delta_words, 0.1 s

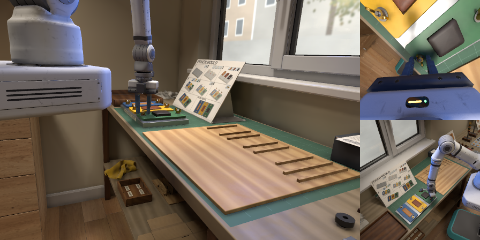R -139 215 977, 0 100 0, 99 0 -13, 32. Base. Camera 270, 1 24 97, 100 -5 0

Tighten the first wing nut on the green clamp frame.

R right 0 close 32 B500500500
